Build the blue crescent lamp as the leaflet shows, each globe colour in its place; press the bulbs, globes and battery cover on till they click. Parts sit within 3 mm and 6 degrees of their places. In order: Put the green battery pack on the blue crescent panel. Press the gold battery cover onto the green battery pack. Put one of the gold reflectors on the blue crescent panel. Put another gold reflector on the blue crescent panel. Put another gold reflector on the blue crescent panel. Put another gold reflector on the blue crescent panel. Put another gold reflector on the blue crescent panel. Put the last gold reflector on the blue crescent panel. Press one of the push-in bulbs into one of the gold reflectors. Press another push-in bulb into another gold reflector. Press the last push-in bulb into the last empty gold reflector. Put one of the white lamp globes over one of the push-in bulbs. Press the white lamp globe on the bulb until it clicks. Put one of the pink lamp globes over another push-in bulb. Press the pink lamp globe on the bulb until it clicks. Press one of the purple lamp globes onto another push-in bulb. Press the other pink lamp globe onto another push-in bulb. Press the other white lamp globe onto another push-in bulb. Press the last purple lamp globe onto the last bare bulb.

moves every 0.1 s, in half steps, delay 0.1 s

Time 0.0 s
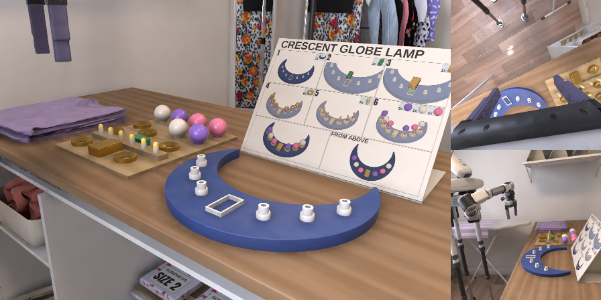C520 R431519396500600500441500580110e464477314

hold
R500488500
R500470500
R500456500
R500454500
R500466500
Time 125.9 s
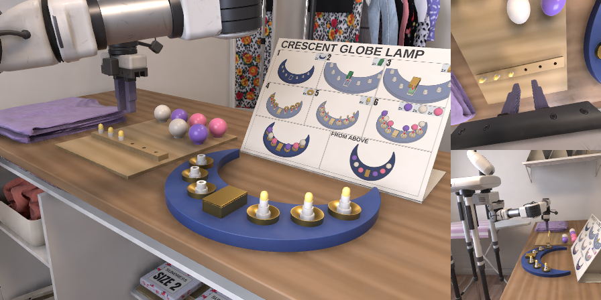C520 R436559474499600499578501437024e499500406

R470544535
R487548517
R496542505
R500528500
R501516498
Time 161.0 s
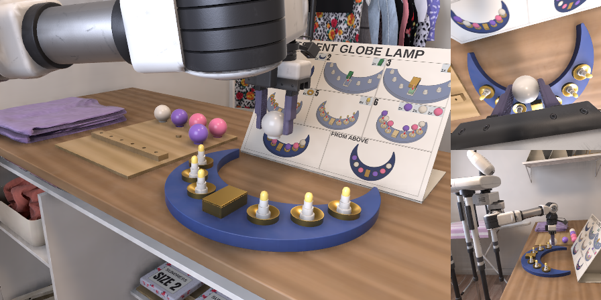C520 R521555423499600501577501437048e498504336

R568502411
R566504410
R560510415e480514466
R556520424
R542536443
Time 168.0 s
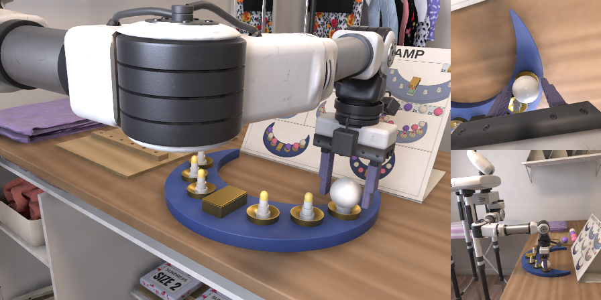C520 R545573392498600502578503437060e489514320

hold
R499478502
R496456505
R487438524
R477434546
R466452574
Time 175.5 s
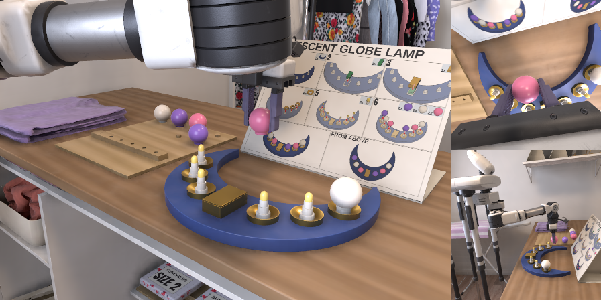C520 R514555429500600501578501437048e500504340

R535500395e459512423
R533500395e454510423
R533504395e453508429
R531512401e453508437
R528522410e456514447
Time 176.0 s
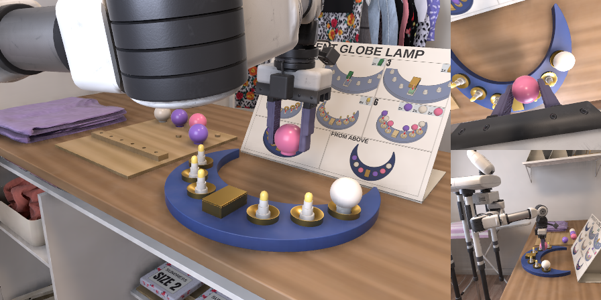C520 R524555401500600502578501437048e488506319

R522534433e470524465
R513546458e481524478
R505552481e492522490
R502544494
R500528500
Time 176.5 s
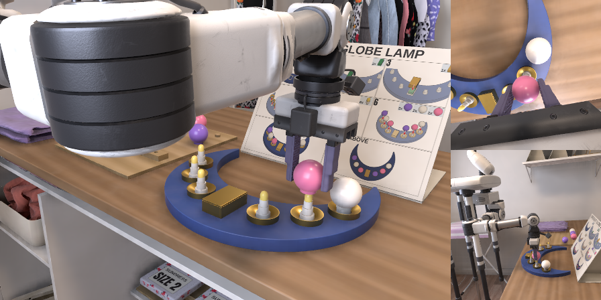C520 R529565386500600501578501437048e480512310

R500516500
R500508500
hold
hold
hold
hold
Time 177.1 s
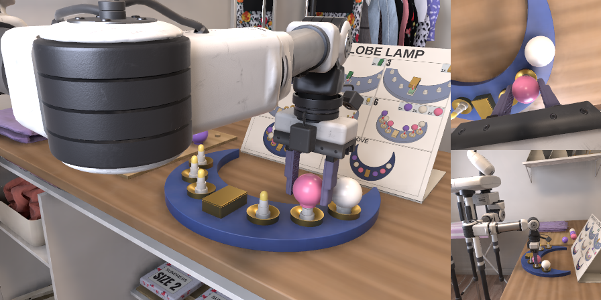C520 R529569386500600501578501437048e480514310

R500502500
R500506500
R500512500
R500514500
R501522498
R501530498
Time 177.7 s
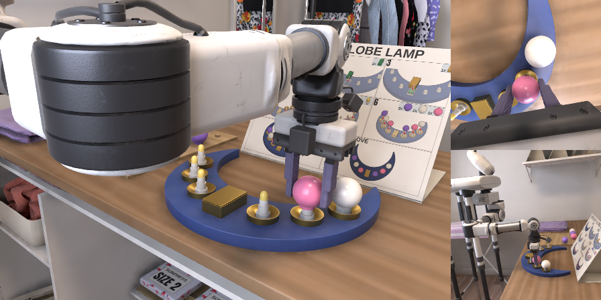C520 R529570386500600501578501437048e480514310

R499538498
R497540495
hold
hold
R503506497
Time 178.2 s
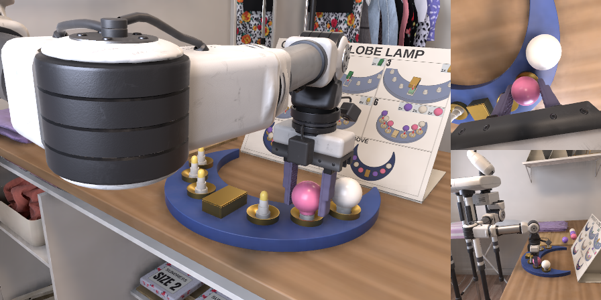C520 R528574387500600503578502437048e480516309

R503500497
hold
hold
R503502497
hold
R500500500500500500500
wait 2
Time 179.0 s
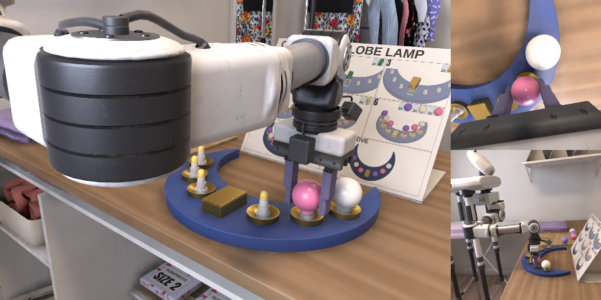C520 R529574387499600502578502437048e480516310

hold
R500502500500500500512
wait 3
R500500500
hold
hold
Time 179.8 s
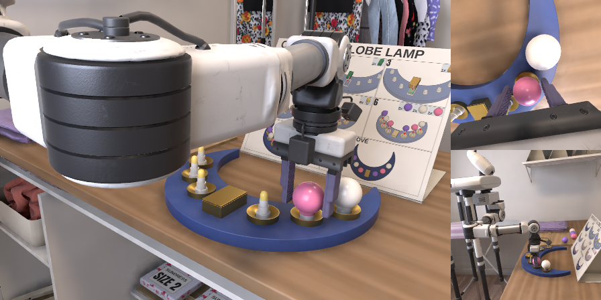C520 R529574387499600502578502437060e480516310

R502494499498500499500
R503490497495500496460
R503492497497502497460
R501498498498502499460
R501500498500500500500
hold
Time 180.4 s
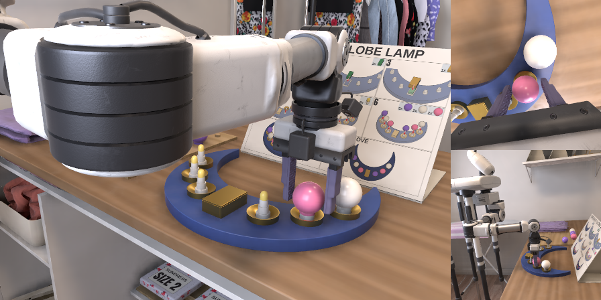C520 R529572386501600500577499437059e481514310

R500502500500500500490
R500502500500500500490
R500508500500500500490
R500514500
R500520500
R500526500
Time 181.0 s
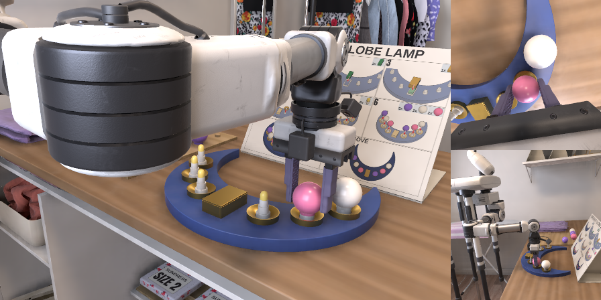C520 R529572386501600500578499437048e481514310

R500526500
hold
R500518500
R500510500
R500508500
hold
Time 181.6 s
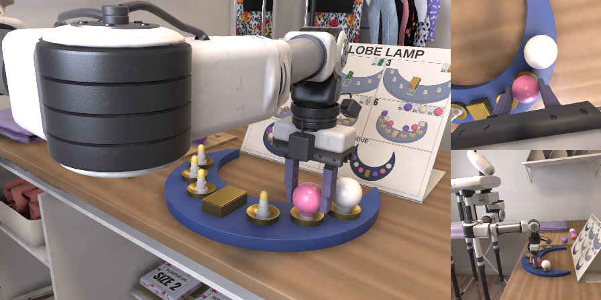C520 R529573386501600500578499437048e480515310

hold
R500500500500500500500
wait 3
R500500500500500500512
hold
hold
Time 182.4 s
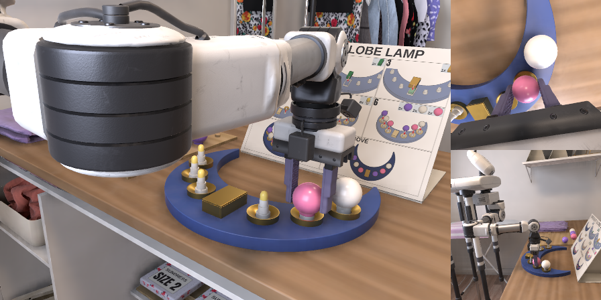C520 R529573386501600500578499437048e480514310

hold
hold
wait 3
R500480500499500502500
R498456506
R486438529
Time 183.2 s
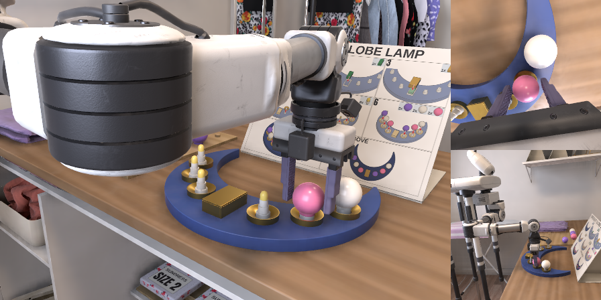C520 R529571386501600500578499437060e481514310

R472436557
R462454581
R453476595
R451492603
R451498605502500501500
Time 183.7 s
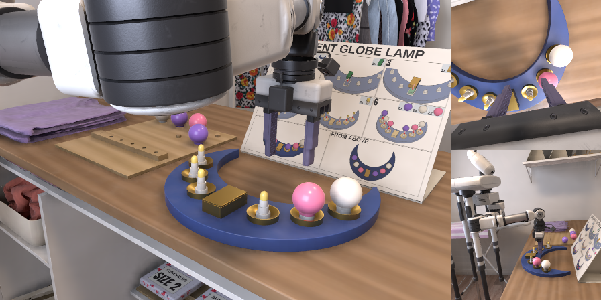C520 R521558402501600500578499437060e488506319

R449500602
R449500602
R449502602e540504588
R449502602e536502590
R449500602e530496595
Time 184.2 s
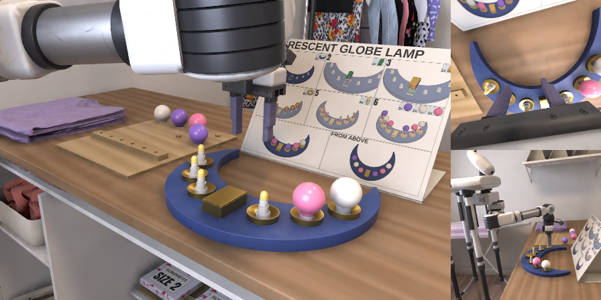C520 R507558429500600500578500437060e499505340

R449498602e525494600
R449498602
R451500603
R451502603
R449502602
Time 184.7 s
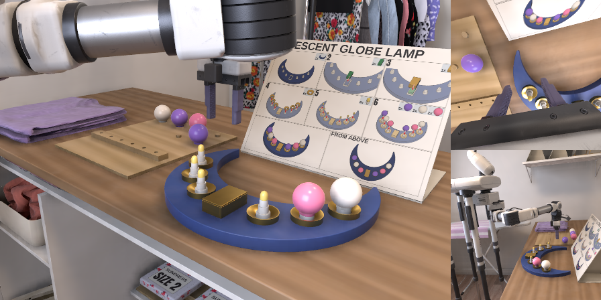C520 R494558456500600500578500437060e505503367

R450504598502500501500
R455508591
R463518577
R471526562
R481534538
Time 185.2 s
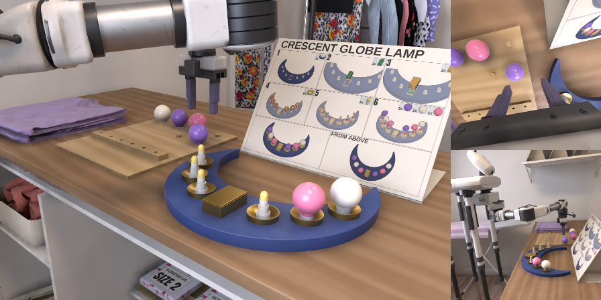C520 R481560481499600500578501437060e503503394

R491536518
R498528506
R500518500
R498508499
hold
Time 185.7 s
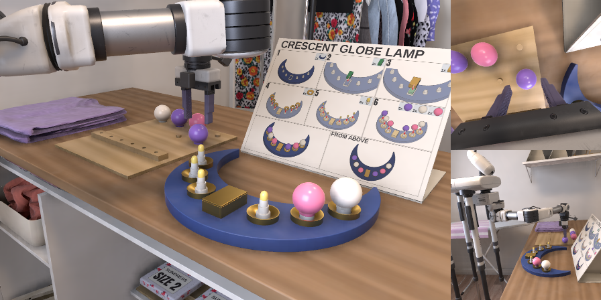C520 R478568487499600500578501437060e502507399

R500500500
hold
hold
R500516500
R500532500
R502542499
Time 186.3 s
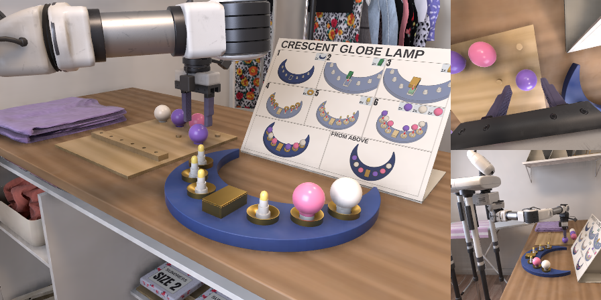C520 R478570487499600500578501437060e502508399

R501540498
R500532500
R500522500
R500512500
R500506500
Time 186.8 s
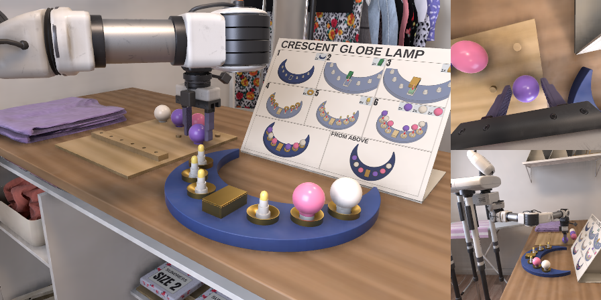C520 R478579487499600500578501437060e502512399

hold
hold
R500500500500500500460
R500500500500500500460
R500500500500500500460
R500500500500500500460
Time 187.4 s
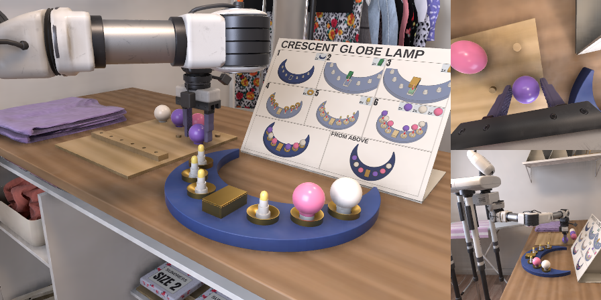C520 R478579487499600500578501437051e502513399

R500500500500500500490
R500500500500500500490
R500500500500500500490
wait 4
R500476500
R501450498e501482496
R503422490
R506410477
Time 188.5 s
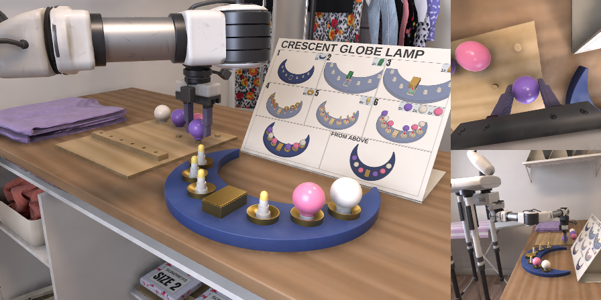C520 R478574486499600501578501437049e502511399

R515418452
R524438428
R530462411499500502490
R533482403499500502490
R532494399498500499490
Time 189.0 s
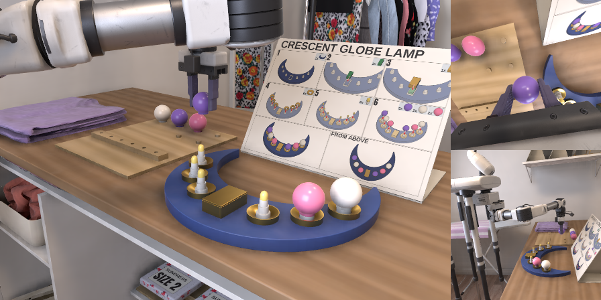C520 R483556472499600501578501437048e505501384

R532498399e499508396
R534500399
R534502397
R532500397
R532500399
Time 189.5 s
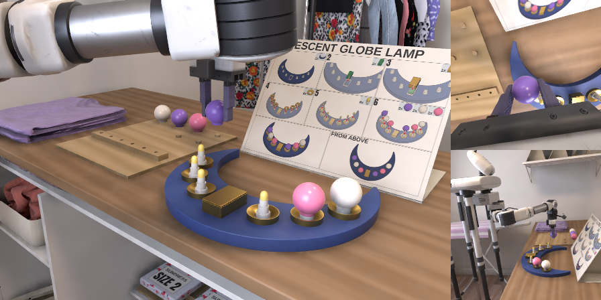C520 R492555445500600501578501437048e504503355

R534500399
R534500399
R532500397e453516404
R532500397
R534502399
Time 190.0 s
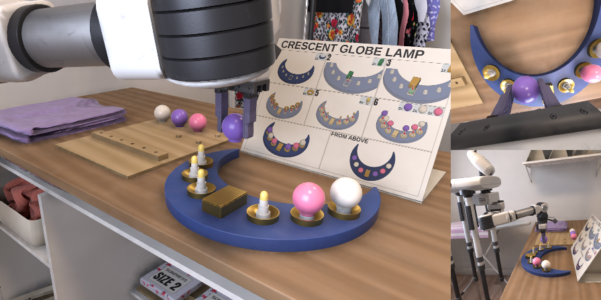C520 R501555417500600501578500437048e494505328

R534504399
R531512403
R528522412
R521536437
R512548462
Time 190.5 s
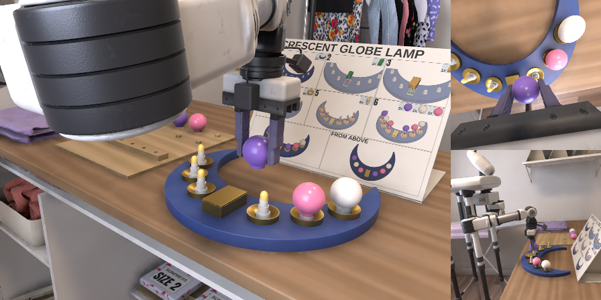C520 R510557392500600501578500437048e478509308

R505550483
R502542494
R500528500
R500516500
R500508500
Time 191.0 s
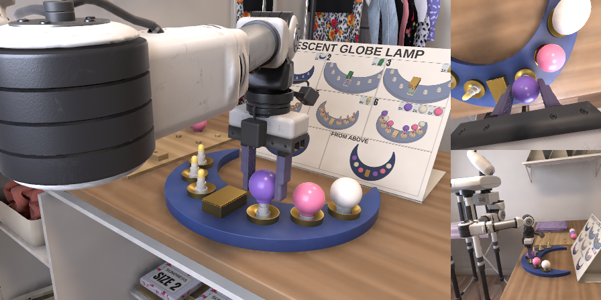C520 R512568387500600500578500437048e475514304

hold
hold
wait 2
R500502500
R500506500
R500510500
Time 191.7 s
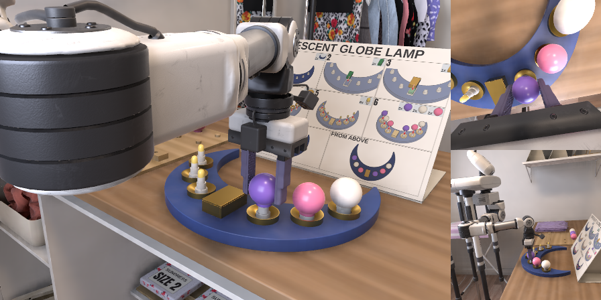C520 R512570387500600501578500437048e475515304

R500514500
R500518500e498518499
R500520500
R500518500
R500522500
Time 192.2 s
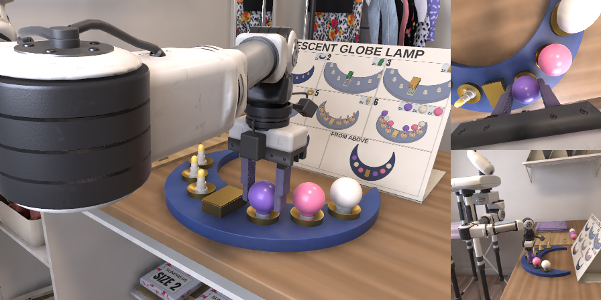C520 R512573387501600501578500437048e474517304

R500524500
R500520500
R500514500
R500510500
R500508500
hold
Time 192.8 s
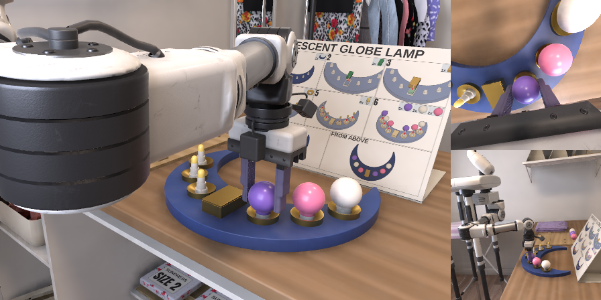C520 R512573387501600501578500437048e474518304

hold
R500500500500500500500
hold
hold
hold
R500500500500500500512
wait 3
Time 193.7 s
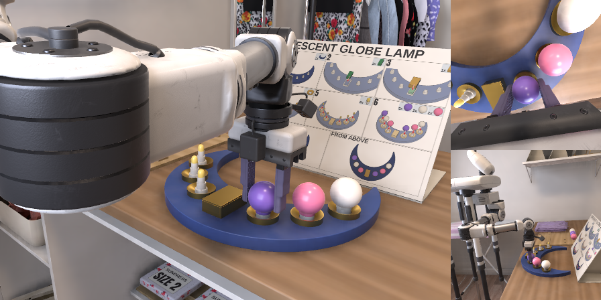C520 R512573387501600501578500437052e474517304

hold
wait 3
R500480500499500502500
R498458506
R494440529
R487434555
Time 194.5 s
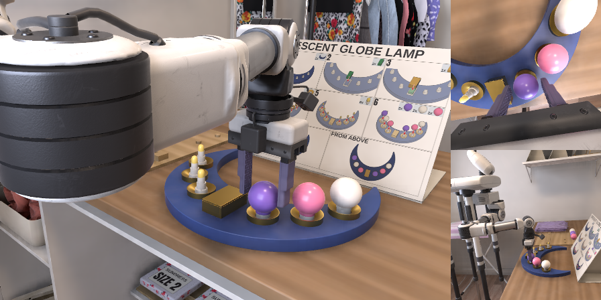C520 R512569387500600501578500437060e475515304

R478452581
R473474598
R471490606
R471498606
R471500606
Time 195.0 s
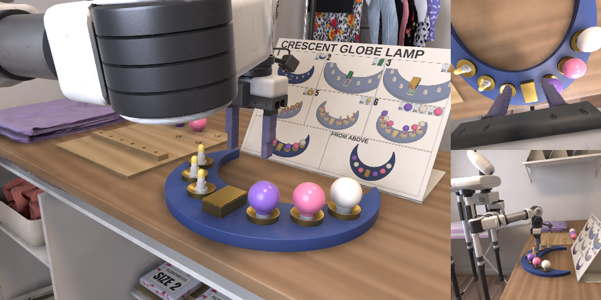C520 R506558408500600500578500437060e489508320

R471500606
R471500606e544500597
R471500606e538502604
R471500606
R472500604
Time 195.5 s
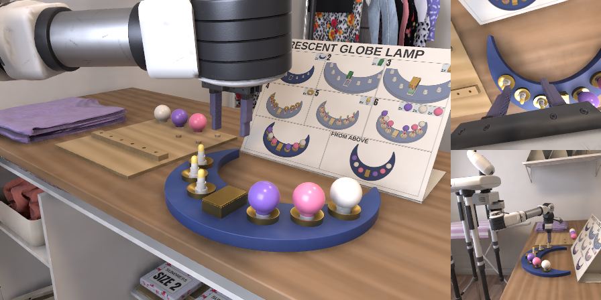C520 R498558437499600500578501437060e502507347

R472500604
R471500606
R469500606
R472500604
R472500604
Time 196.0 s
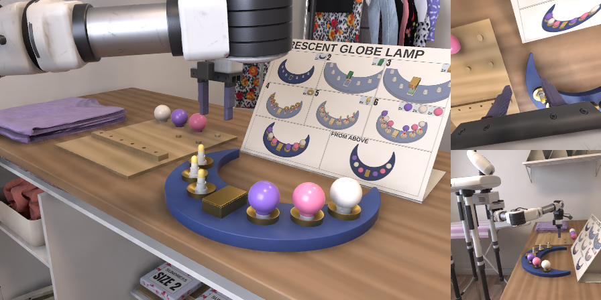C520 R490558465499600500578501437060e506505376

R471500606
R471500606
R472500604
R473504600
R475510593
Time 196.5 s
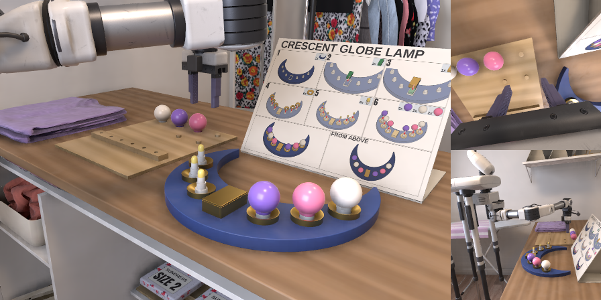C520 R482558493498600500578501437060e500504405

R480518580
R485526564
R491534539
R497536518
R501528504
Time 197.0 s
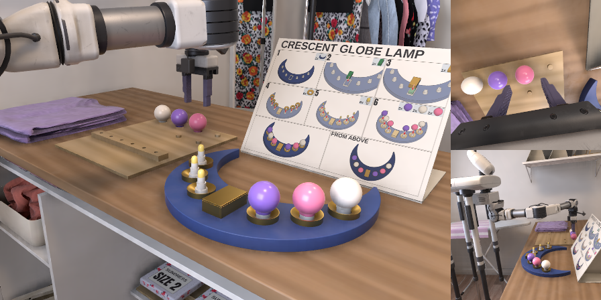C520 R476564512498600500578501437060e490507423

R502518501
hold
hold
hold
hold
hold
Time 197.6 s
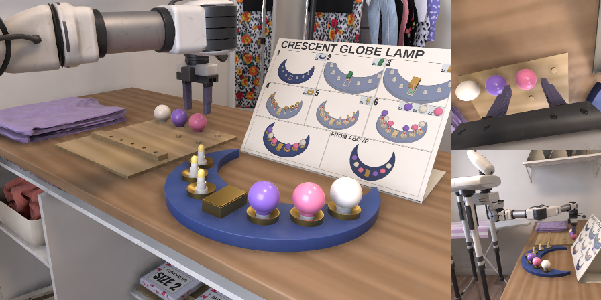C520 R476568513498600500578501437060e490509423

R500516500
R500532500
R500542500
R500542500
R501534498
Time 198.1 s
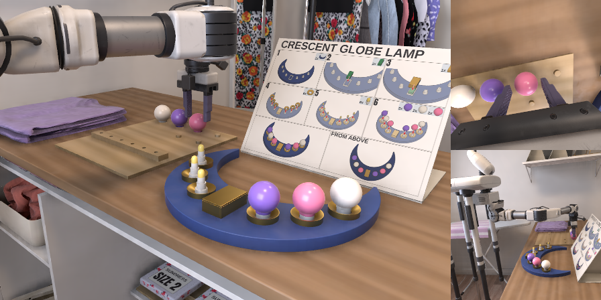C520 R476575513498600500578501437060e490512423

R500522500
R500512500
R500506500
hold
R500500500500500500460
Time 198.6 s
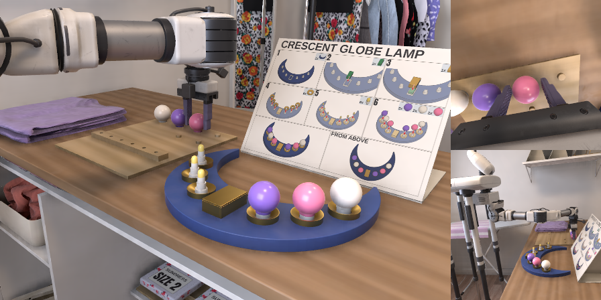C520 R476579513498600500577502437060e490514424

R500500500500500500460
R500500500500500500460
hold
hold
R500500500500500500460
R500500500500500500490
R500500500500500500490
R500500500500500500490
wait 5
R500476500
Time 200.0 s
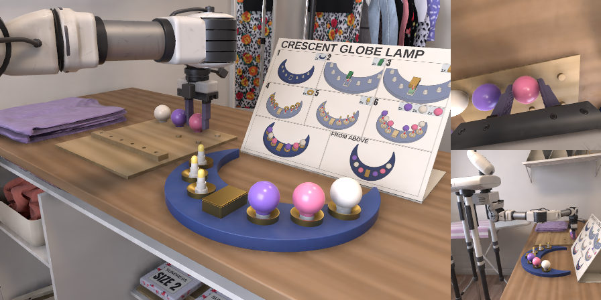C520 R476579513498600500577502437048e490514424

R501450498e504480495
R501422490e508470488
R502410478
R503418451
R504438424
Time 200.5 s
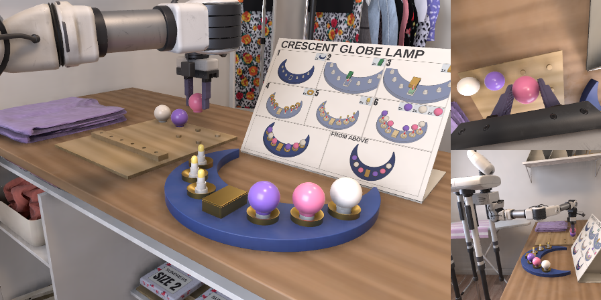C520 R476562509499600501578501437048e492508421

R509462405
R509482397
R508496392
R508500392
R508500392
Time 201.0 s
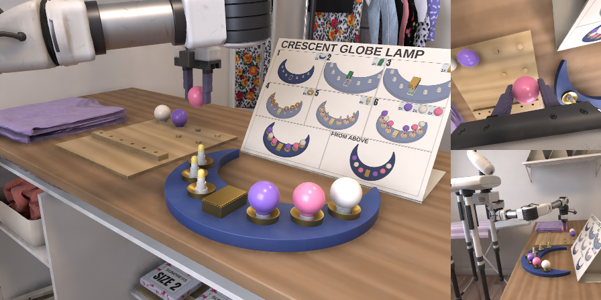C520 R479555483499600501578501437048e502503398

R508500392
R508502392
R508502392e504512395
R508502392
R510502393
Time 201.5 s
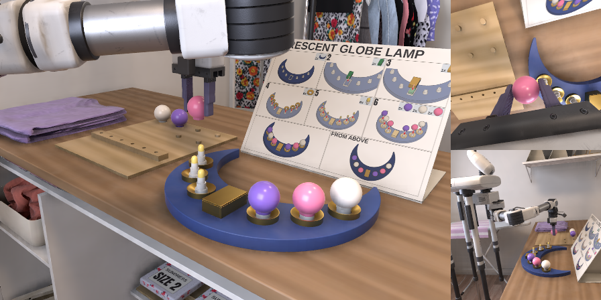C520 R481555454500600501578501437050e506504370

R508502392
R508500392499502502490
R508502392499502502490
R508504394500500500490
R509512399e448518395
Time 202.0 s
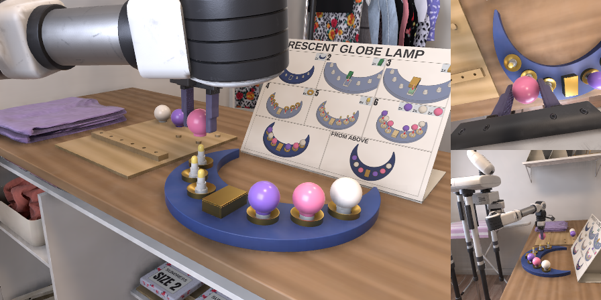C520 R484555426500600501577501436048e500506340

R508520409e447526407
R506536433498500501500e458530433
R503550457
R501552480
R502540494
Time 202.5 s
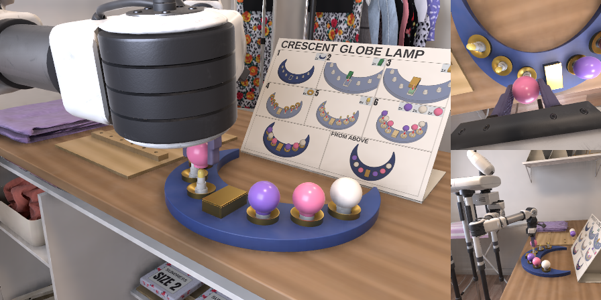C520 R486564408500600501577501436048e488512318

R500528500
R500518500
R500508500
hold
hold
